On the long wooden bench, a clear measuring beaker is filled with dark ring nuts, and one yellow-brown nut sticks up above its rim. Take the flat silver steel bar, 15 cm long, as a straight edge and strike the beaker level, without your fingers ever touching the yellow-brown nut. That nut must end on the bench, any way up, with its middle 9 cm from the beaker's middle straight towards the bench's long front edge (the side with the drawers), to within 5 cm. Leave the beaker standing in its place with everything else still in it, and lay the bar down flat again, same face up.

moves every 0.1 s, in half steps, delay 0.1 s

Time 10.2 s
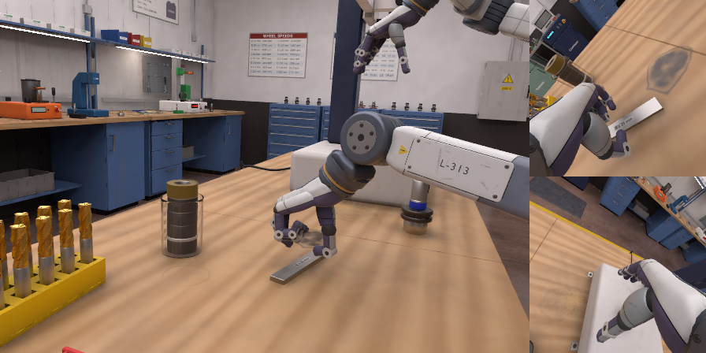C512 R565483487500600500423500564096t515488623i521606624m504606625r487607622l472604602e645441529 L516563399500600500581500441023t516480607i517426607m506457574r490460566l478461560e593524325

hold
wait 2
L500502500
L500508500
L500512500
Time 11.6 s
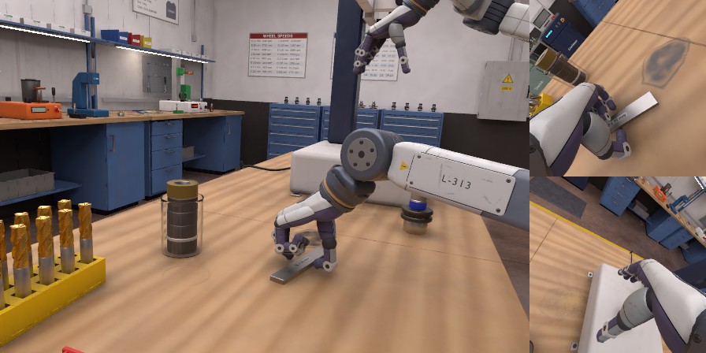C512 R565483487500600500423500564096t515488623i521606624m504606625r487607622l472604602e645441529 L517568398500600500581500441023t516480607i517426607m506457574r490460566l478461560e595526326

L500512500
L500500500
hold
hold
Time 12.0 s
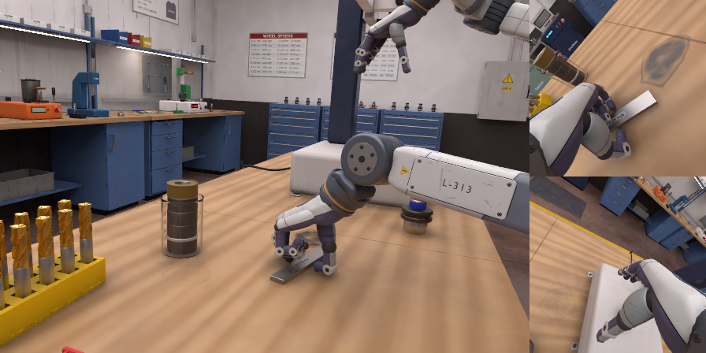C512 R566483487500600500423500564096t515488623i521606624m504606625r487607622l472604602e645441529 L517569398500600500581500441023t516480606i517426607m506457574r490460566l478461560e595526326

hold
hold
hold
Lt501495500i501504501
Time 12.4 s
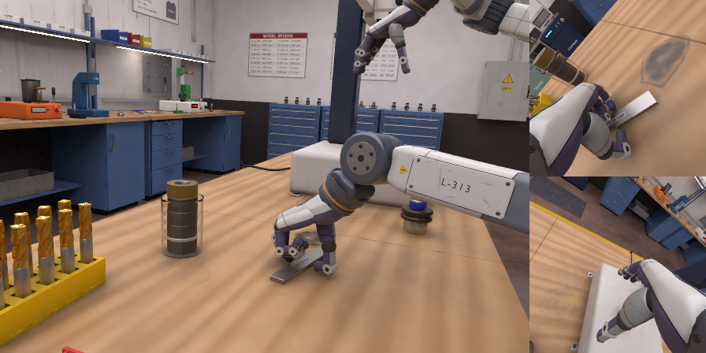C512 R565483487500600500423500564096t515488623i521606624m504606625r487607622l472604602e645441529 L517569398500600500581500441023t516480607i517427607m506457574r490460566l478461560e595526326

hold
L500502500i500505500
Lt500498500i500505500
Li500505500
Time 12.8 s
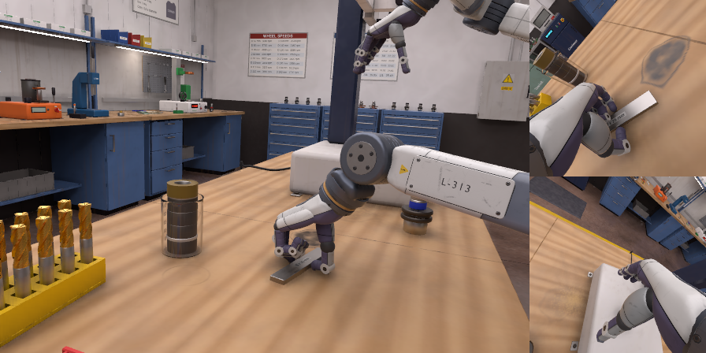C512 R565483487500600500423500564096t515488623i521606624m504606625r487607622l472604602e645441529 L516569398500600500581500441017t517475607i517430608m506457574r490460566l478461560e595526326

Lt500498500i501505500
Lt500497500i500505500
Lt500497500i500499500
Lt500500499i500501499
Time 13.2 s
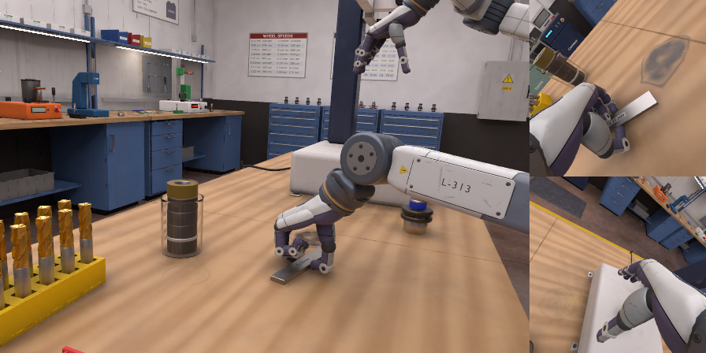C512 R565483487500600500423500564096t515488623i521606624m504606625r487607622l472604602e645441529 L517569398500600500581500441012t517473607i518435608m506457574r490460566l478461560e595526326

Lt501497498i501505498m500500498r500500498l501499498
Lt501493497i502509497m500500497r500500497
Lt501492497i502509497m500500497r500500497l501499497
Lt500491497i501510497m500500497r500500497
L498488501i501510496m500500497r500500497l500500498
L494474500m500500497r500500497l500500498
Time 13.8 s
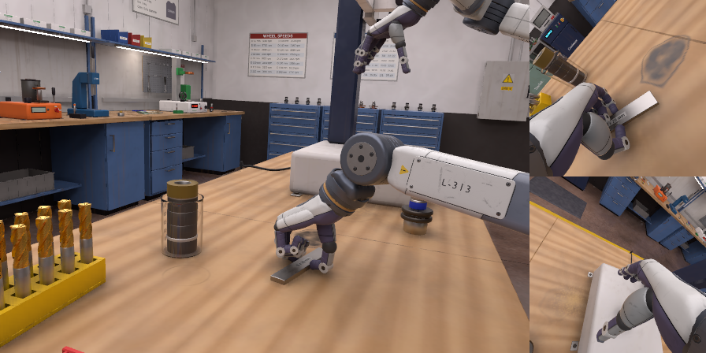C512 R565483487500600500423500564096t515488623i521606624m504606625r487607622l472604602e645441529 L517569398500600500581500441011t518472606i518436608m506457571r490460563l479460556e595526326

L482452500500498500500m500500497r500500497l500500498
L469434500500496500500
L450424503500494500500m500500497r500499497l500499498
L432420503500494500500
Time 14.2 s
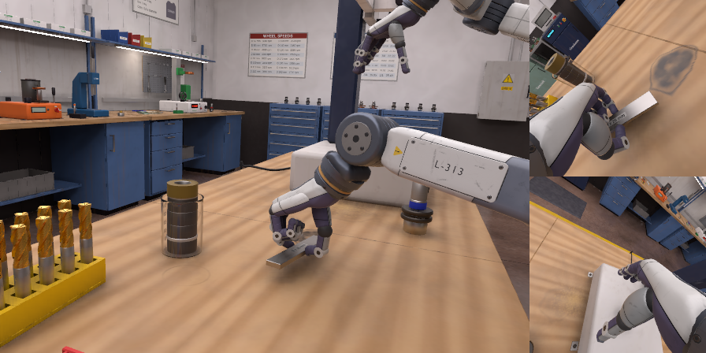C512 R565483487500600500423500564096t515488623i521606624m504606625r487607622l472604602e645441529 L513562398500600500582500442010t517472607i518436608m506457567r490460559l479460554e591524326

L420426502500492500500
L412432502500490500500m500499498r499499499l500499498
L408442503500488500500
L405448503500490503500
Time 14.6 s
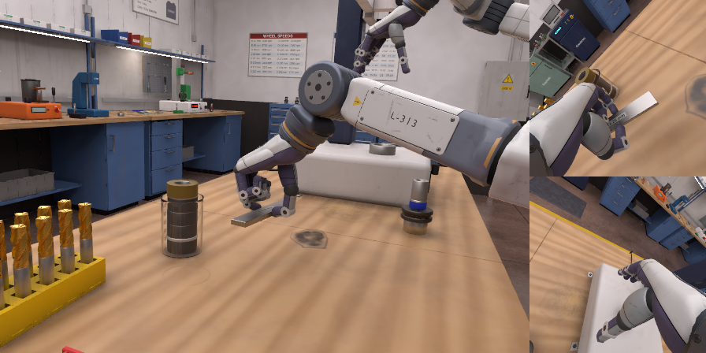C512 R565483487500600500423500564096t515488623i521606624m504606625r487607622l472604602e645441529 L498547399500600500585500447010t517472607i518436608m506456564r490459557l478459552e577517331

L400454504500490503500m500499499r500498499
L399458505500490500500
L395466506500488500500
L394476509500488503500
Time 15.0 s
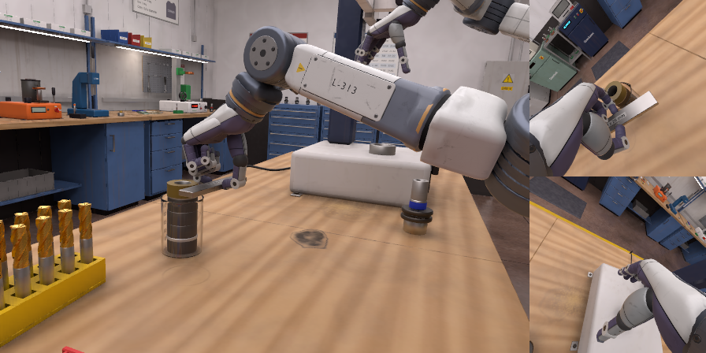C512 R565483487500600500423500564096t515488623i521606624m504606625r487607622l472604602e645441529 L478538400501600500588499453011t517472607i518436608m506455563r490457556l478458551e563511342

L398490511500490503500
L406502510500492503500
L421516510500494503500
L437526509500496503500
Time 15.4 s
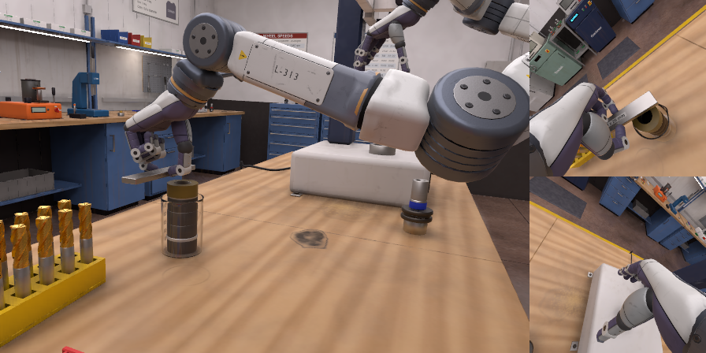C512 R565483487500600500423500564096t515488623i521606624m504606625r487607622l472604602e645441529 L457535401501600500591499459011t517472607i518436608m506455563r490457556l478458551e552506359

L457530511
L471528509
L487520506
hold
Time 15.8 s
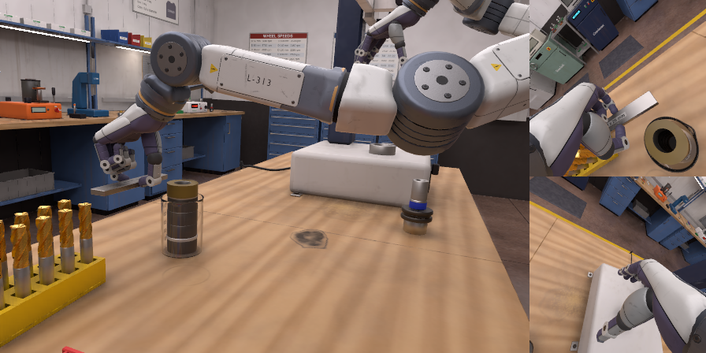C512 R565483487500600500423500564096t515488623i521606624m504606625r487607622l472604602e645441529 L447541403500600500592500461011t517472607i518436608m506455563r490457556l478458551e547502371

hold
hold
hold
L512496495
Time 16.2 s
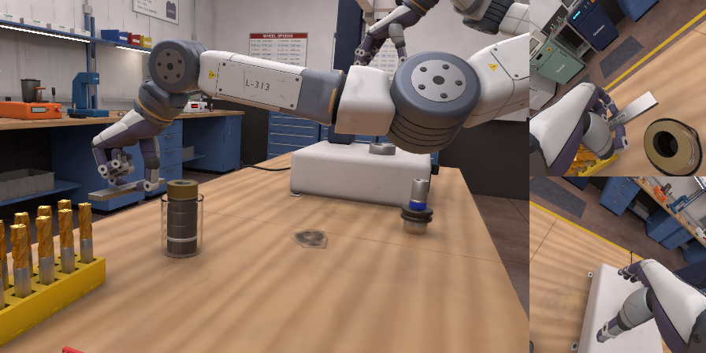C512 R565483487500600500423500564096t515488623i521606624m504606625r487607622l472604602e645441529 L447542403499600500592501461011t517472607i518436608m506455563r490457556l478458551e547502371

L528496489
L537496484502500499500
L537496484
L534498487
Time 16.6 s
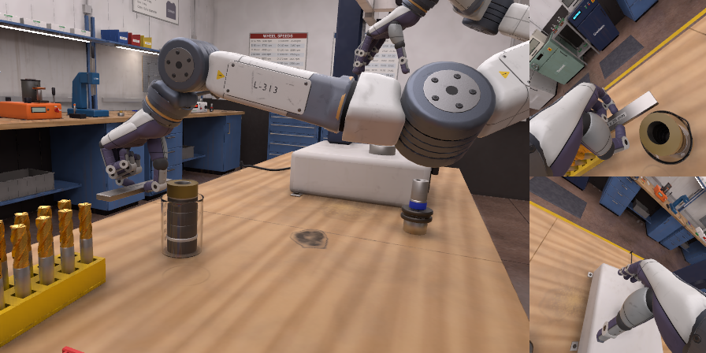C512 R565483487500600500423500564096t515488623i521606624m504606625r487607622l472604602e645441529 L451542401499600500592501461011t517472607i518436608m506455563r490457556l478458551e550506366

L532500488
L529500488
L529498488
L529496488
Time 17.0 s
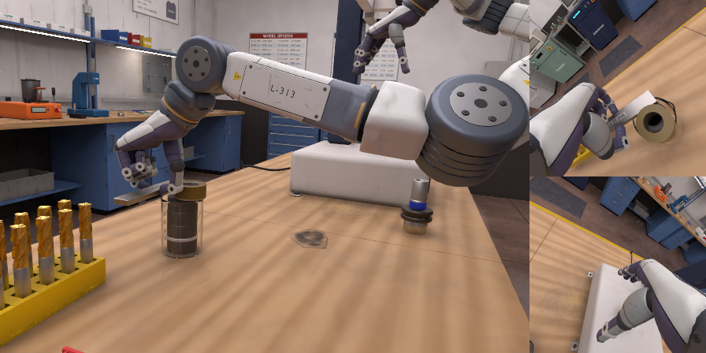C512 R565483487500600500423500564096t515488623i521606624m504606625r487607622l472604602e645441529 L457542399500600501592500461011t518472607i518436608m506455563r490457556l478458551e554509358

L531496487
L529498488
L529500488
L528498489
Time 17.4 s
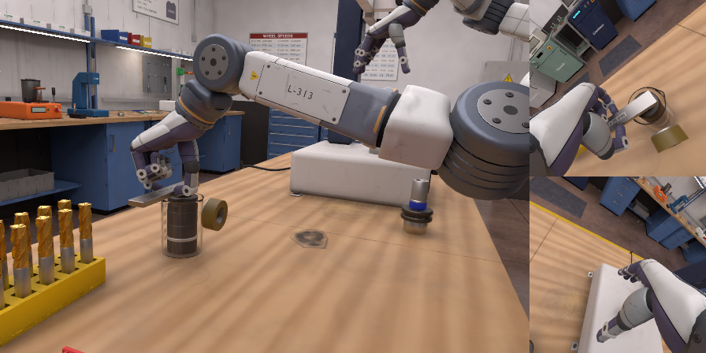C512 R565483487500600500423500564096t515488623i521606624m504606625r487607622l472604602e645441529 L463541396500600501592500461011t518472607i518436608m506455563r490457556l478458551e558511351

L529498488
L529496488
L529498488
L519498492
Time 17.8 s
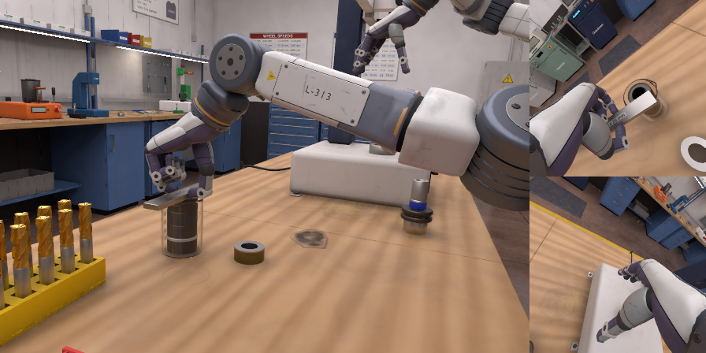C512 R565483487500600500423500564096t515488623i521606624m504606625r487607622l472604602e645441529 L469542394500600501592500461011t518472607i518436608m506455563r490457556l478458551e562511345

hold
hold
hold
L523502499500502500500
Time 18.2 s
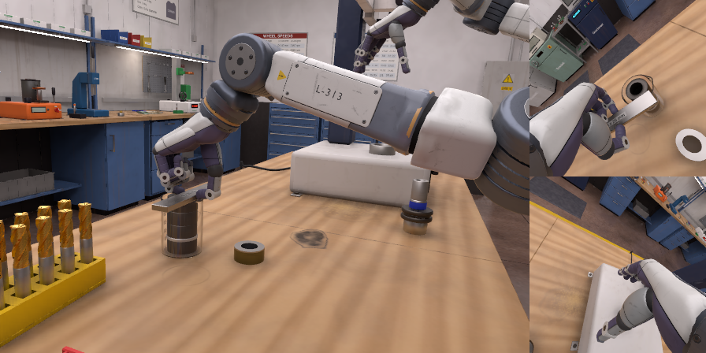C512 R565483487500600500423500564096t515488623i521606624m504606625r487607622l472604602e645441529 L472542393500600501592500461011t518472607i518436608m506455563r490457556l478458551e563511342

L550506497500506500500
L580514498500510500500
L595520500500514500500
L602528505499520498500
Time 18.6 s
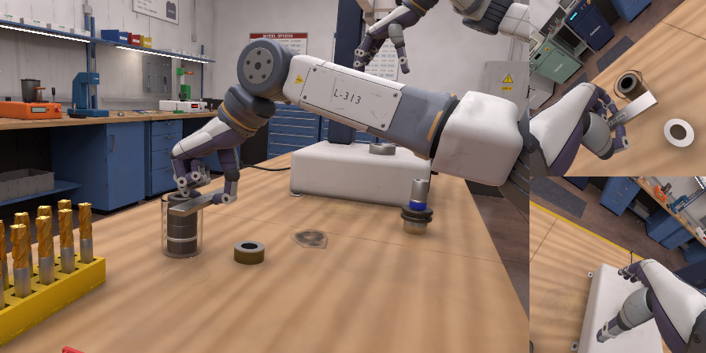C512 R565484487500600500423500564096t515488623i521606624m504606625r487607622l472604602e645441529 L478543392500600501591500459011t518472607i518436608m506455563r490457556l478458551e568512335

L602532508499522498500
L602536508500522500500
L603538506500522500500
L600540506500524500500
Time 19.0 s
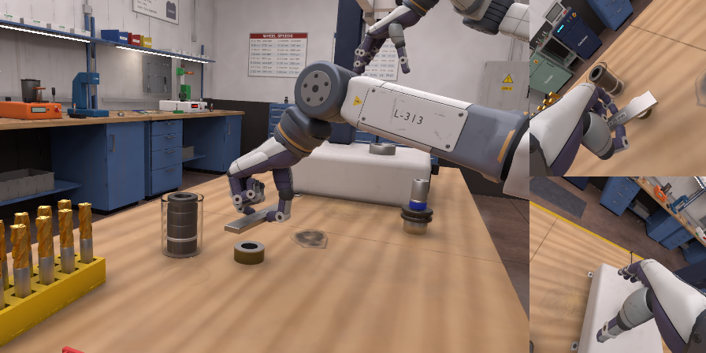C512 R565483487500600500423500564096t515488623i521606624m504606625r487607622l472604602e645441529 L501550394500600500584500446011t518472607i518436608m506455563r490457556l478458551e581515325

L599544508499524498500
L590546507499520498500
L583548508502516499500
L568546505502512499500
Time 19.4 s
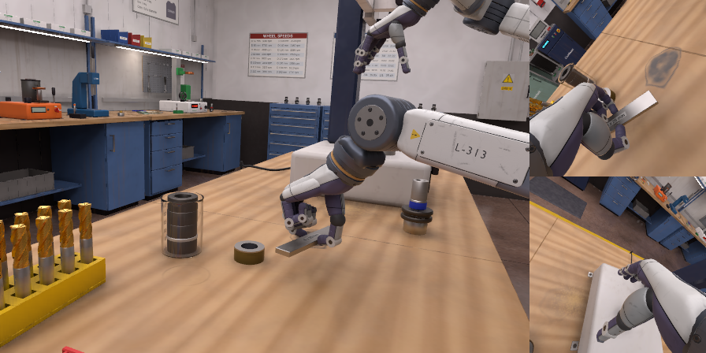C512 R565483487500600500423500564096t515488623i521606624m504606625r487607622l472604602e645441529 L521559395499600500574500433011t518472607i518436608m506455563r490457556l478458551e596519320

L551542504500508500500
L531536502
L517528501
hold
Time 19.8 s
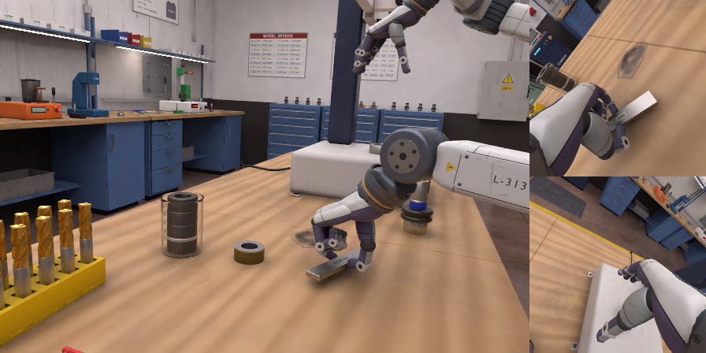C512 R565483487500600500423500564096t515488623i521606624m504606625r487607622l472604602e645441529 L531567395499600500570501429011t518472607i518436608m506455563r490457556l478458551e605522319

L500504500
Lt499492496i502511494
L500500500
hold
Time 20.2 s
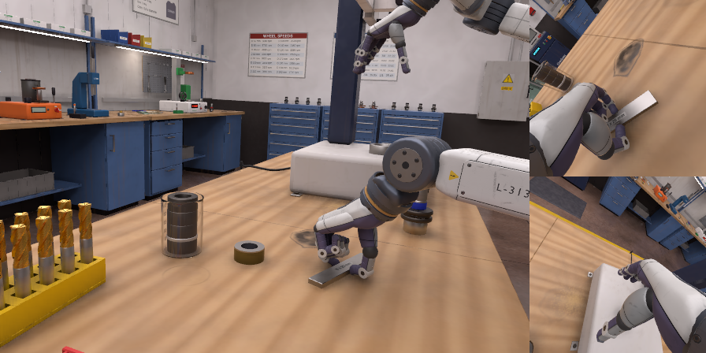C512 R565483487500600500423500564096t515488623i521606624m504606625r487607622l472604602e645441529 L532569396499600500570501429011t517472607i518436608m506455563r490457556l478458551e606523319

L500502500t499496498i501506497
Lt501500500i500501500
Lt500502500i500498500
Lt500505500i500496500
Lt499510500i499488499m500501503r500501502l500501501
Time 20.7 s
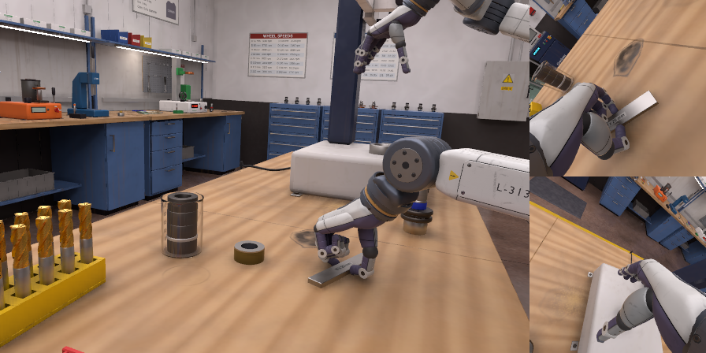C512 R565483487500600500423500564096t515488623i521606624m504606625r487607622l472604602e645441529 L532569396499600500570501429012t518473607i517436608m506455563r490457556l478458551e606523319

Lt498510500i498487499m500501506r500500504l501503503
L500500500t497509500i498489500r500501505l500501504
Lt498505499i499496500m500500506r500501503l500501503
L500488500t500501499m500501506r500502506l501501506
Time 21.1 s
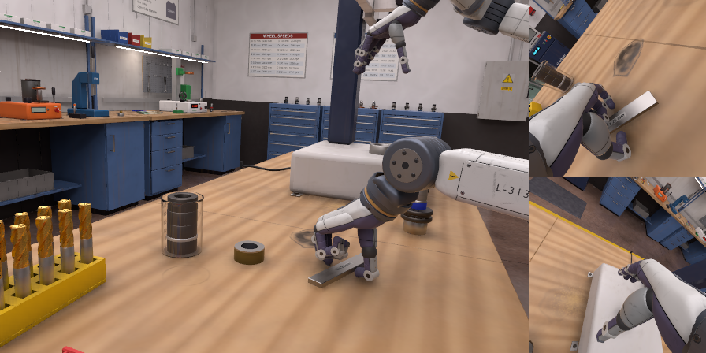C512 R565483487500600500423500564096t515488623i521606624m504606625r487607622l472604602e645441529 L532569396499600500570501429029t515483607i516422607m506456568r490457560l478460554e606523319

L502468499t501495499i500505499l501501504
L504440499t502491498i501508498m500500499r500500501l501500501
L511416498t501489498i501510498m500500497r500500497l501500497
L524402498t501502500i500499501m500500501r500501501l500500501
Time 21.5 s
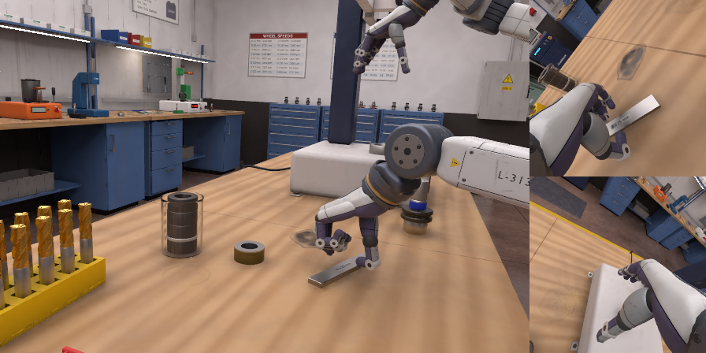C512 R565483487500600500423500564096t515488623i521606624m504606625r487607622l472604602e645441529 L532565396499600500570501429026t515481606i516424607m506457573r490459565l479461558e605521318

L536398496m500500503r500500502l500500502
L546404492t500506501r500500502l500500502
L553416491r500500501l500500501
L556434492
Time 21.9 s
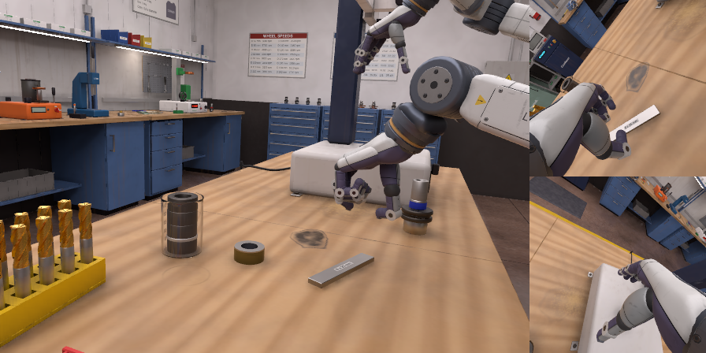C512 R565483487500600500423500564096t515488623i521606624m504606625r487607622l472604602e645441529 L539543394499600500570501429025t517481606i517425607m506457574r490460565l479461559e605517314

L550452491
L536470493
L517486498
L503498500
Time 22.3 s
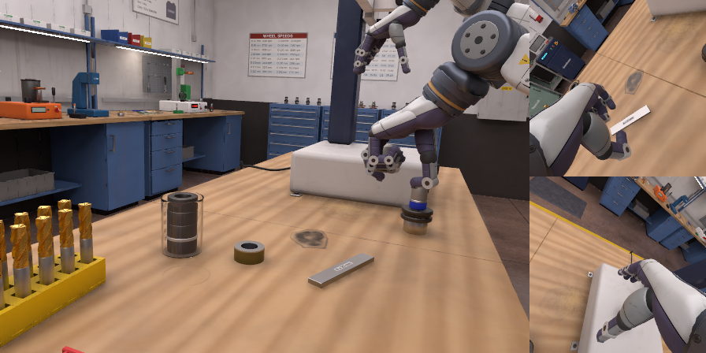C512 R565483487500600500423500564096t515488623i521606624m504606625r487607622l472604602e645441529 L549532393499600500570501429025t516481606i516425607m506457574r490460566l479461559e610516313

hold
hold
hold
hold
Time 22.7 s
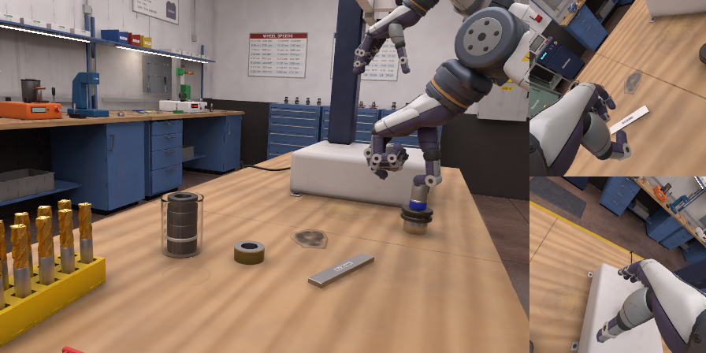C512 R565483487500600500423500564096t515488623i521606624m504606625r487607622l472604602e645441529 L549532393499600500570500429025t516481606i516425607m506457574r490460566l479461559e609516313

hold
L500500500
hold
hold
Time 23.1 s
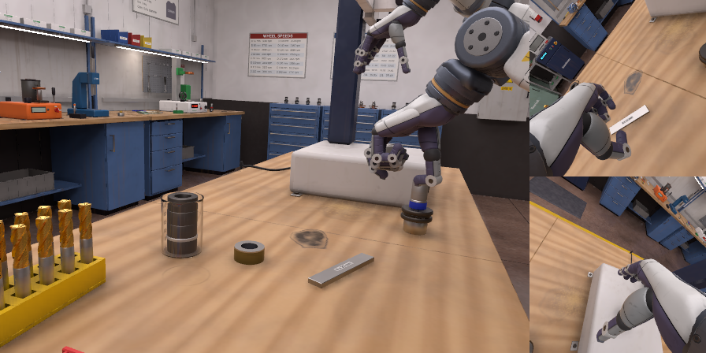C512 R565483487500600500423500564096t515488623i521606624m504606625r487607622l472604602e645441529 L550532393499600500570500429025t516481606i516425607m506457574r490460566l479461559e609516313

hold
hold
hold
hold
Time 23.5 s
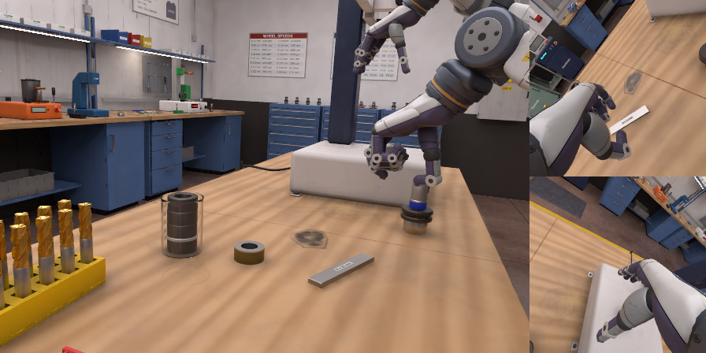C512 R565483487500600500423500564096t515488623i521606624m504606625r487607622l472604602e645441529 L550532393499600500570500429025t516481606i516425607m506457574r490460566l479461559e609516313

done
